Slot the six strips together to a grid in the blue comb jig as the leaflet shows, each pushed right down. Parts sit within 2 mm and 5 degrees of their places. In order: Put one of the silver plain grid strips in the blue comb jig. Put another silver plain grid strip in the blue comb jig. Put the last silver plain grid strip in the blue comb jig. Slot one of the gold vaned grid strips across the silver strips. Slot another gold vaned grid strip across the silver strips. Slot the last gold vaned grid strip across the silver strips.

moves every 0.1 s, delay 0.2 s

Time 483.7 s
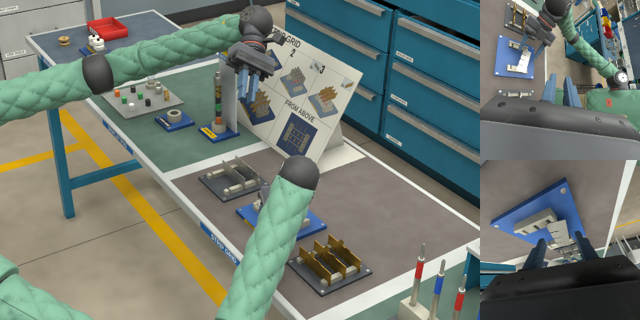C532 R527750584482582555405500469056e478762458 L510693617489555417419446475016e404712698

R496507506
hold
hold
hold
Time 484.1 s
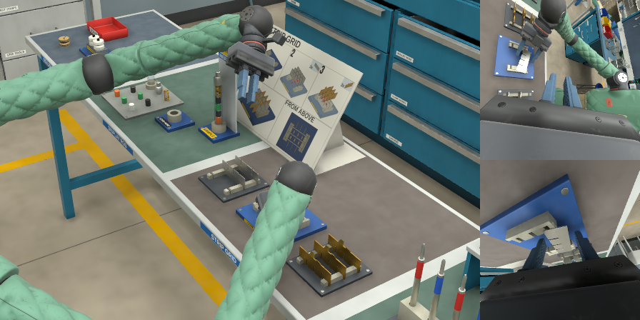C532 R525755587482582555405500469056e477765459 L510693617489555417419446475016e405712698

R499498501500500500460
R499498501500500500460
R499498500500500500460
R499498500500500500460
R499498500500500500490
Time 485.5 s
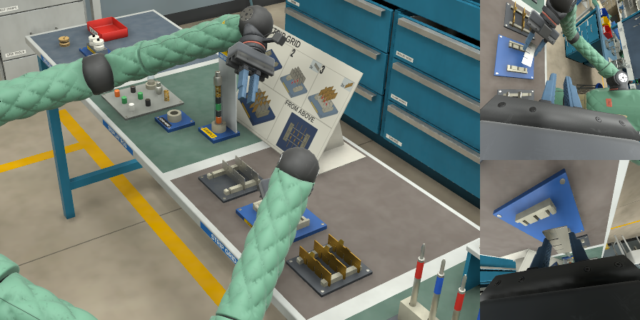C532 R526741583484581556405504468035e479759458 L510693617489555417419446475016e405712698

R488481503506496482500
R488483503505496482500
R487483503505496482500
R487482503504496482500
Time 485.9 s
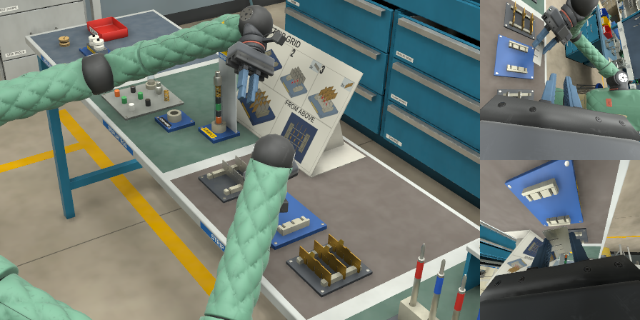C532 R522731582501578563412530464035e478758453 L510693617489555417419446475016e404712698

R487482503503497481500 L498500498
R488482503503498481500 L498503493
R487482503503498481500 L497508485
R487482503502497482500 L495514475
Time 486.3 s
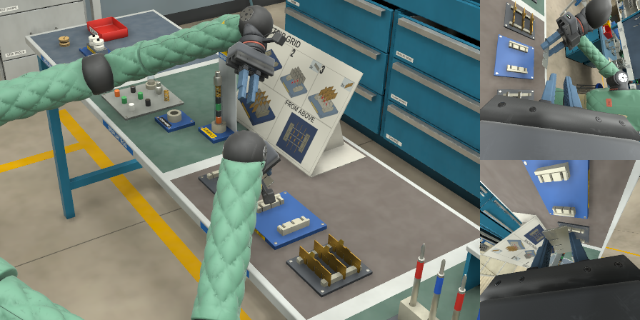C532 R517724583518572567425555462035e476757449 L510693617489555417419446475016e405712698

R487483503501498482500 L494519469
R488483502500499482500 L494520467
R489485502500499485500 L495516473
R492489502500499489500 L496511481
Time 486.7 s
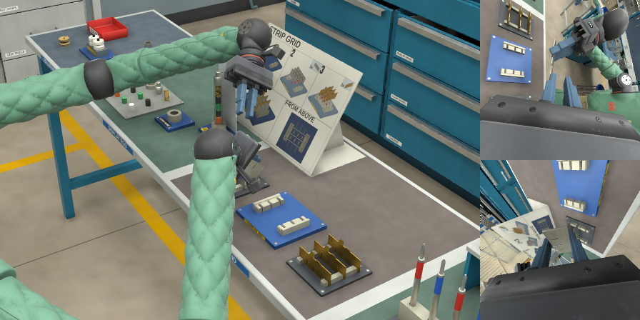C532 R512717585535562570445574462035e476756446 L509700607489555417419446475016e406716696

R495493502500499494500 L497505491
R497496501500500497500
L498499500
hold
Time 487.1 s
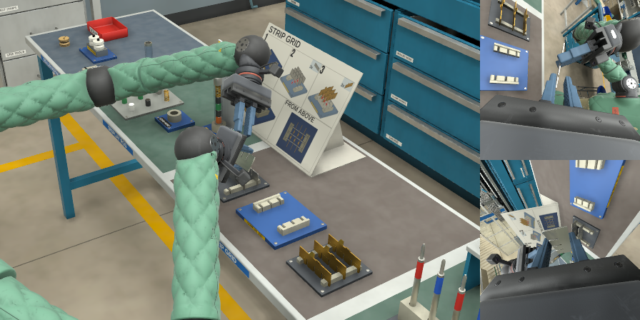C532 R509713585544556571458582461035e476754445 L508705599489555417419446475016e407720695

hold
L497503494
L497508488500499499500
L496512482
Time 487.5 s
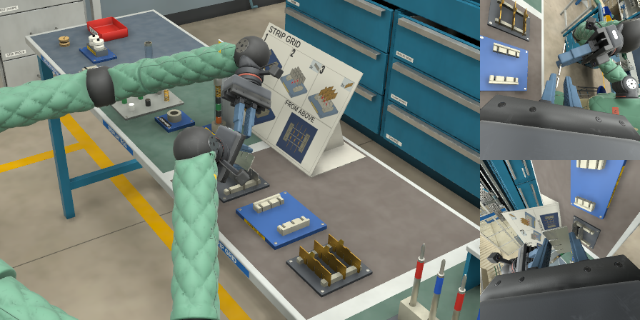C532 R509713585544555570459582461035e476754444 L508706598489555417419446475016e407720695

L496513479
L496511481
L497508485
L497503492
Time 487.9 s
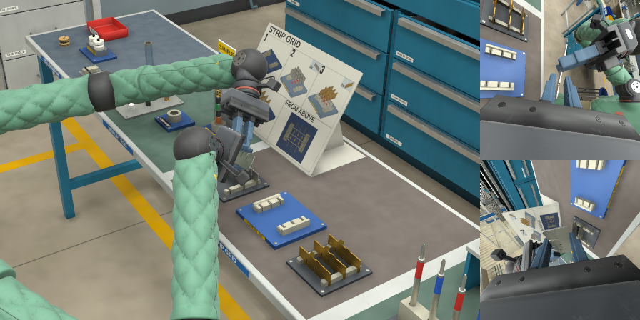C532 R509713585544555570459582461035e475754444 L507712590490555417419447474016e407723693

hold
hold
L499499501
hold
L498499500501500500500
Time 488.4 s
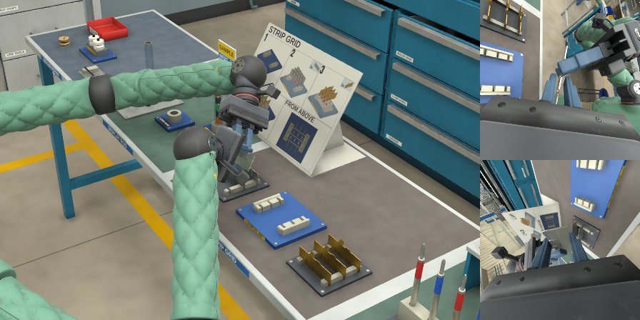C532 R509713585544555570459582461035e476754445 L506713587490555417419447474016e408725692

L498498500501500500484
hold
hold
hold
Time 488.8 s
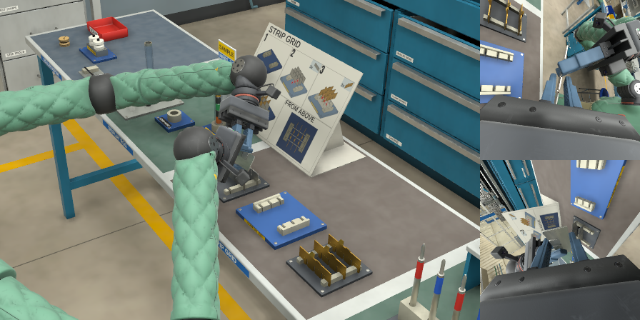C532 R509713585544555570459582461035e476754445 L506713587490556418419447474016e408724692

hold
hold
R498498500500500500521
hold
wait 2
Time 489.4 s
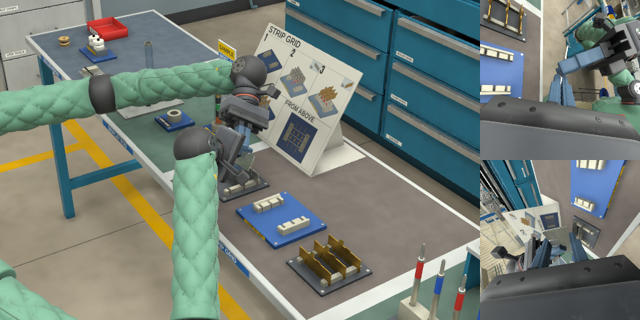C532 R509713585544555571459582461035e476754444 L506713587490556418419447474002e408724692

hold
hold
R497496498
R494493493
R489485484
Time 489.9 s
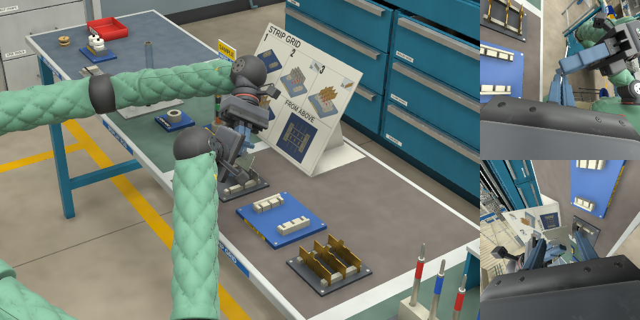C532 R509713585544555571459582461056e475754444 L506713587490556418419447474002e408724692

R483477474
R485467469e495485481 L499500500500499499500
R492459468e497482484 L502503501502499498500
R499455470e499480487 L506508501505498495500
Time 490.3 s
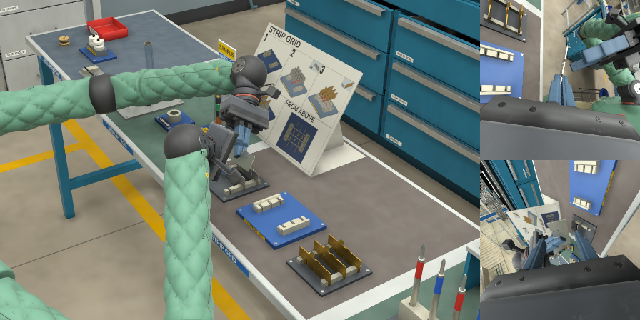C532 R504706576545555570459583461056e474751439 L506713587490556418419447474002e408724692

R504454471e500479490 L511513501507497492500
R504453471e501480493 L514518501510495490500
R505453471 L515520501512495489500
R504452470 L516522501513495488500
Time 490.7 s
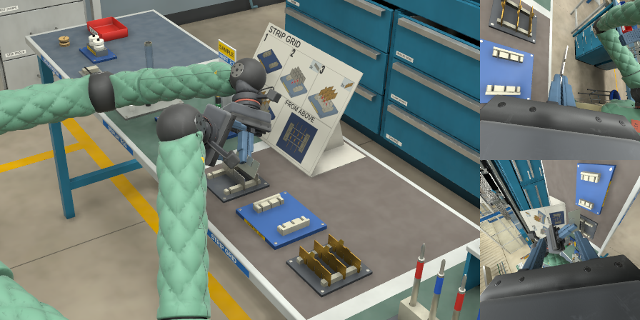C532 R505688563544555571459582461056e473741432 L510719588498563422416456467002e408723693

R504454471 L516522501512495488500
R504454472 L516521501513495488500
R504456474 L516520501513495489500
R503464479 L514523501512496490500
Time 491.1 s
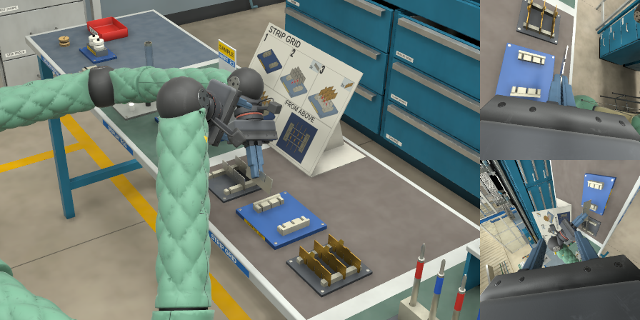C532 R507668550544555571459582461056e473731429 L518729588515575435414478455002e408719693

R502473484 L512529502511496491500
R500485492 L508527502508497494500e504501495
L503520501
L500511501
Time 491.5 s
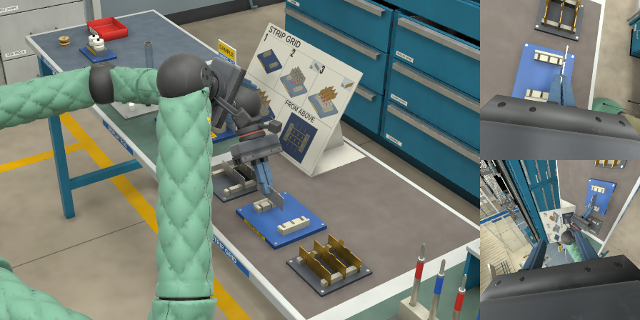C532 R509655542544555571459582461056e474724428 L524740588529582450415498447002e409716692

L499504501
R498498500
L498498500
hold
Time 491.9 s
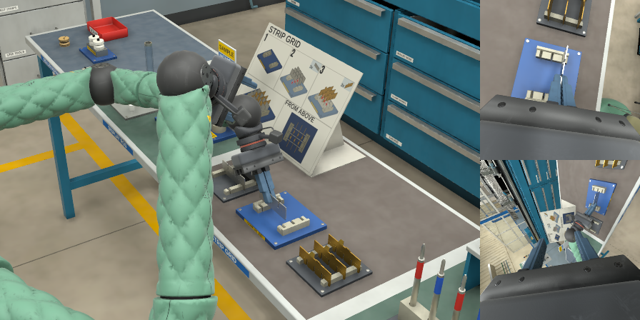C532 R509655542544555571459582461056e475723429 L525745588530582452415500447002e409717692

hold
hold
R498498502
hold
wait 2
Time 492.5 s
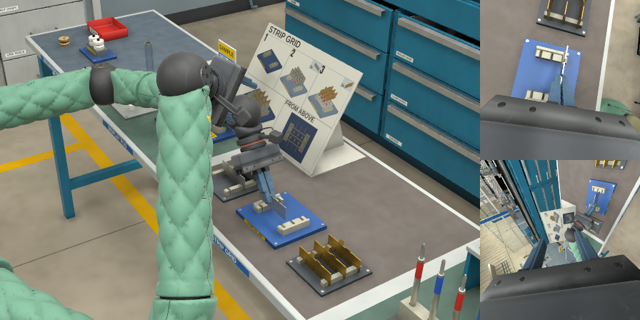C532 R509655542544555571459582461056e475723429 L525745588530582452415500447002e409717692

L498501499
L498505499
L498508499
L499510500
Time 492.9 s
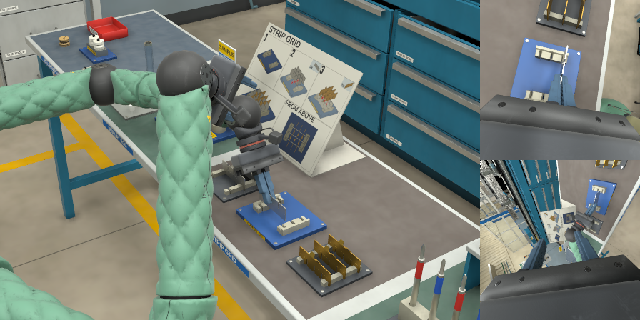C532 R509655542544555571459582461056e475723429 L524746588530582452415500447002e409717692

L499511500
L498511500
L498509500
L499507500
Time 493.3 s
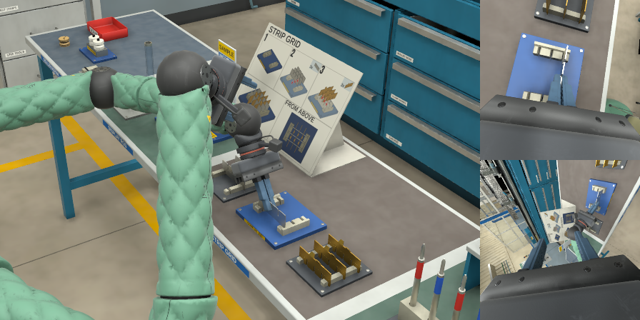C532 R509655542544555571459582461056e475723429 L525751588530582452415500447002e409720692

L499504500
hold
hold
hold
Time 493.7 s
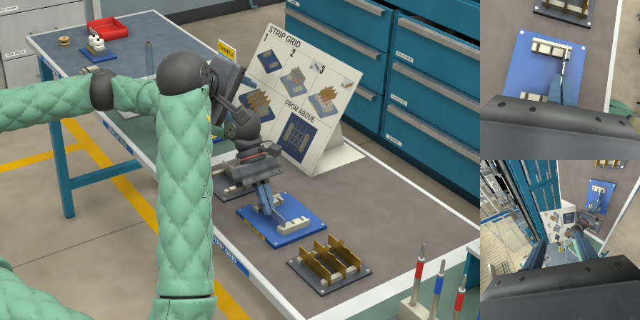C532 R509655542544555571459582461056e475723429 L525754588530582452415500447002e409722692

L499501500500500500514
hold
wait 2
L498497501
hold
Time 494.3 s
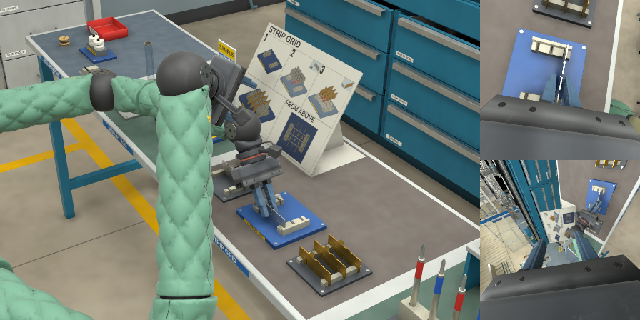C532 R509655542544555571459582461056e475724429 L525754588530582452415500447016e409722692

L497495502
L496491504
L493483509
L489473516
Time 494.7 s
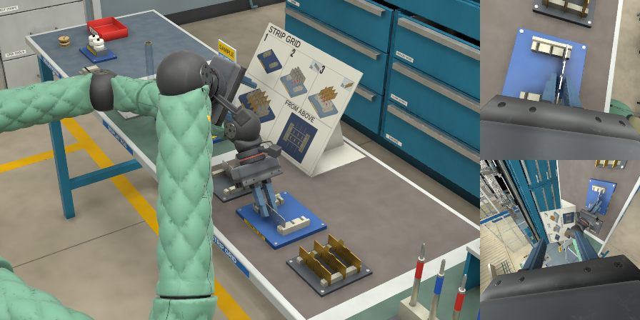C532 R509655542544555571459582461056e475723429 L524754588530582452415500447016e408722692

L485469524
L481474532
L479482539
L478491542499500500500
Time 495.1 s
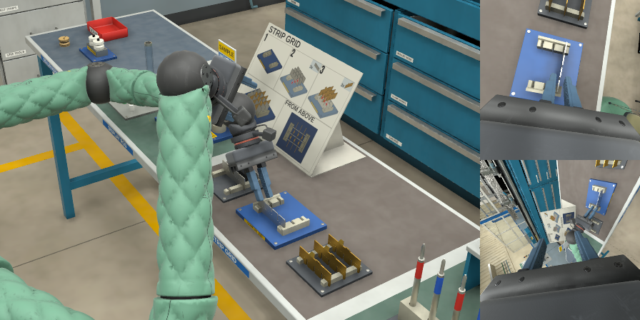C532 R509655542544555571459582461056e475723429 L520745594530582452415500447016e404718698

L478498543
L478500545
L479500542
L480502538
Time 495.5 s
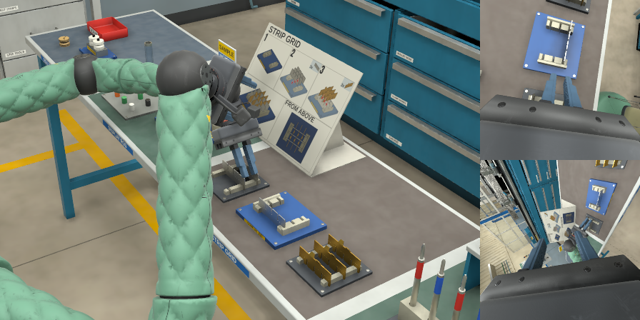C532 R509655542544555571459582461056e475723429 L512740612531582451415500447016e392718710

L485505529
L491508516e490508506
L496508506e499505500
Le502505498
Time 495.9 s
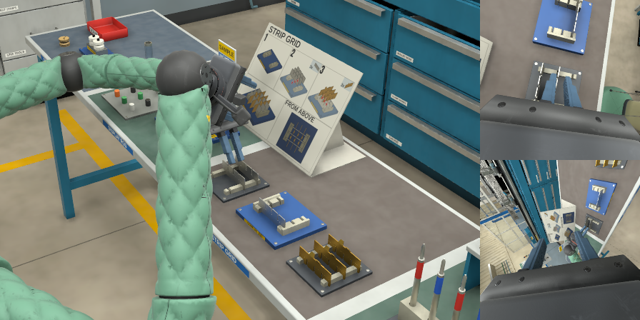C532 R509655542544555571459582461056e475724429 L504742628531582451415500447016e380720719

hold
hold
hold
L499503501499500500500
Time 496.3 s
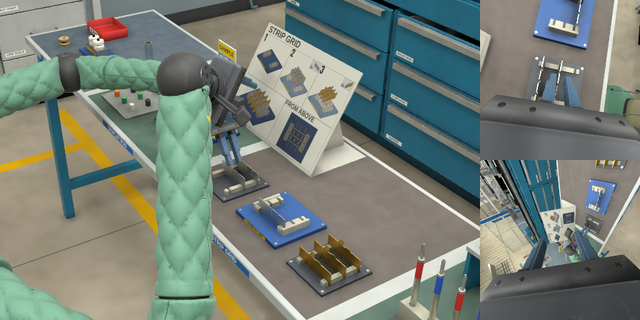C532 R509655542544555571459582461056e474723428 L503744629531582451415500447016e379721720

L499509501
L499516501
L499519500
L499516500500500499500
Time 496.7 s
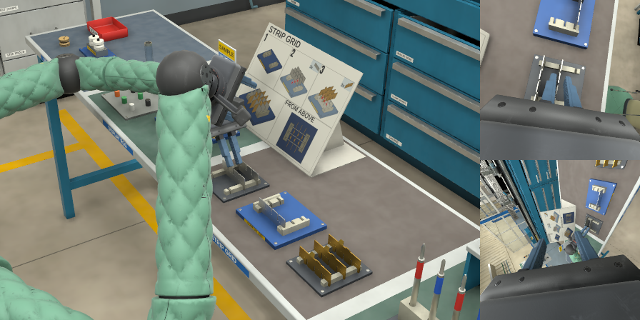C532 R509655542544555571459582461056e474723428 L503746630530581451415499447016e379722720

L499512500
hold
hold
hold
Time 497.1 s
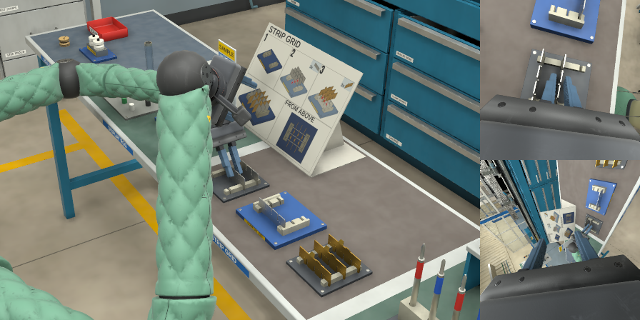C532 R509655542544555571459582461056e474723428 L503754630531581451415500447016e378726720

hold
L499499500500500500484
hold
hold
L498498501
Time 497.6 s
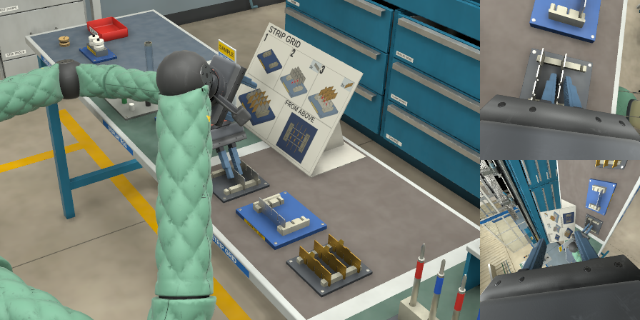C532 R509655542544555571459582461056e474723428 L504754629531581451415500447016e378727720

L498497501
L499491500
L500483499
L504472493e513486493
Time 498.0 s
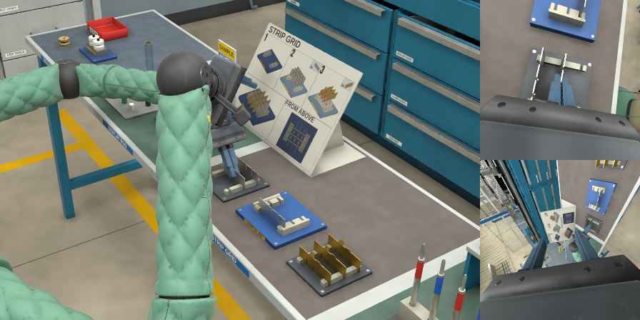C532 R509655542544555571459582461056e474723428 L503754630531581451415500447002e378727720

L509466484
L518472471
L525486462
L529495457
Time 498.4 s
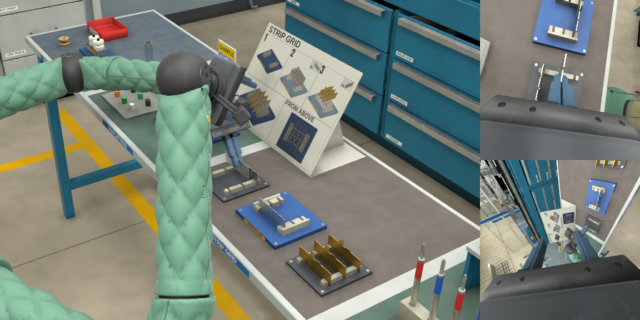C532 R509655542544555571459582461056e474724428 L507743625531581451415500447002e382721718

L529497457
L529497456
L529497457
L527499458
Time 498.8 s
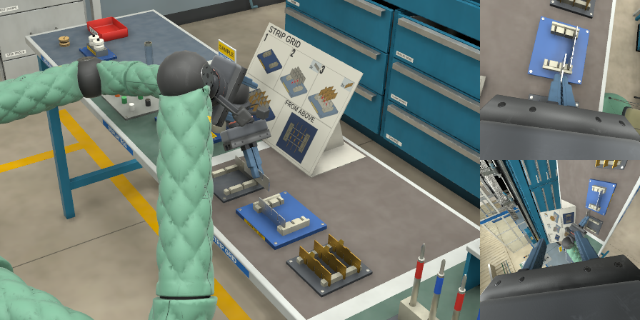C532 R509655542544555571459582461056e475723429 L520741607530582451415499447002e397718705

L524502462
L515507476
L506510491
L500506499
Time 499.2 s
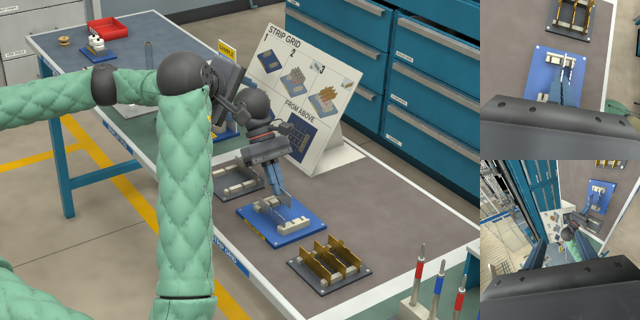C532 R509655542544555571459582461056e475723429 L531742590530582451415500447002e411717690

hold
hold
L499498500
hold
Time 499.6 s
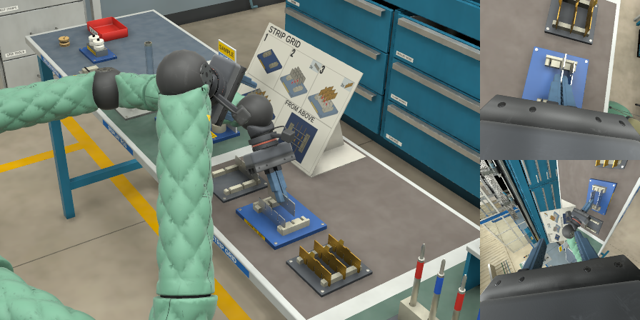C532 R509655542544555571459582461056e475723429 L532745588531581451415500447002e412718688

hold
L499502501
L499505501
L499508501
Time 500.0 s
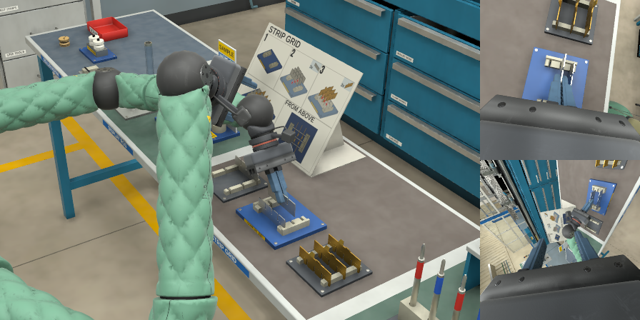C532 R509655542544555571459582461056e475723429 L532745588531581451415500447002e412718688

L498510500
L498512500
L498511500
L499509501
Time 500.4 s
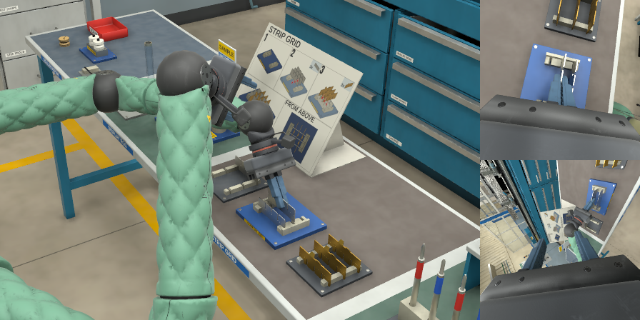C532 R509655542544555571459582461056e475723429 L532749588531581451415500447002e412720688

L499507501
L499504501
hold
hold
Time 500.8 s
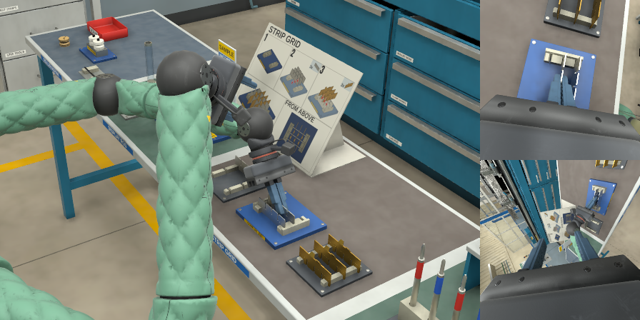C532 R509655542544555571459582461056e475723429 L532753588531581451415500447002e412723688

hold
L499501500500500500514
hold
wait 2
L497495502
